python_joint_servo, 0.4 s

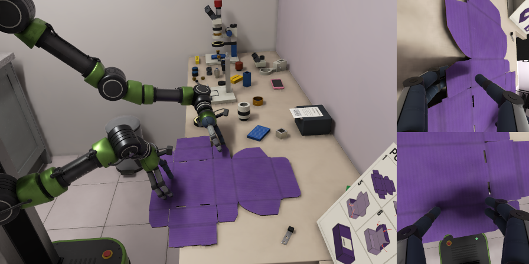R joints -23 -1 108 24 -72 106, 513 -28 797, 40 -9 -91, -5 -100 8, 82, tips 0 -51 146, 12 49 147, -12 48 147. L joints 12 35 43 78 -92 55, 697 155 797, 32 -59 -74, -17 -80 57, 45, tips 0 31 145, 12 -31 147, -12 -30 147. Torso joints 582. Base. Camera 647 -809 1482, -2 85 -53, 100 -2 -8
right.servo_j([-0.398, -0.025, 1.880, 0.427, -1.264, 1.850])
right.gripper.move(0.082)
right.move_thumb(0.000, -0.051, 0.146)
right.move_index(0.012, 0.049, 0.147)
right.move_middle(-0.012, 0.048, 0.147)
left.servo_j([0.218, 0.603, 0.744, 1.354, -1.603, 0.959])
left.gripper.move(0.045)
left.move_thumb(0.000, 0.031, 0.145)
left.move_index(0.012, -0.031, 0.147)
left.move_middle(-0.012, -0.030, 0.147)
torso.move(0.582)
base.move(0.000, 0.000, 0.000)

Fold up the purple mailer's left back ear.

right.servo_j([-0.289, 0.203, 1.591, 0.530, -1.270, 1.728])
right.gripper.move(0.095)
right.move_thumb(0.000, -0.057, 0.146)
right.move_index(0.012, 0.055, 0.147)
right.move_middle(-0.012, 0.055, 0.147)
left.servo_j([0.218, 0.601, 0.750, 1.354, -1.604, 0.962])
left.move_thumb(0.000, 0.032, 0.145)
left.move_index(0.012, -0.030, 0.147)
left.move_middle(-0.012, -0.031, 0.147)
